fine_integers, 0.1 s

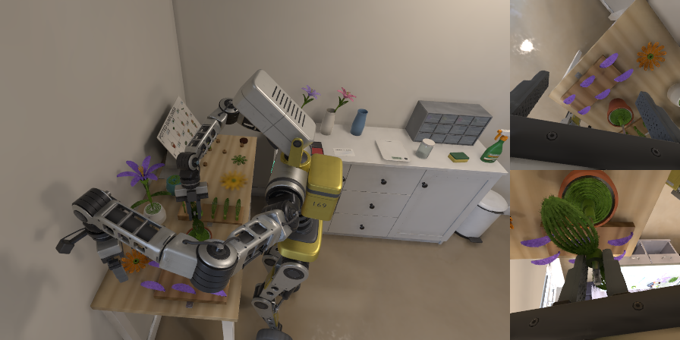R 360 157 215, -18 36 -91, -90 -44 0, 20. L 440 439 350, 0 0 -100, 64 -76 0, 110. Base. Camera 25 753 1031, 15 -73 -66, -97 -23 4
35977,15690,21468,-24397,15247,5149,2048,43998,43949,34995,-29508,-10778,-48,11000,0,0,0

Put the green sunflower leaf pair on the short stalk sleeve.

35975,15690,17868,-24396,15241,5135,2029,44002,43960,34995,-29509,-10779,-49,11000,-7,2,0
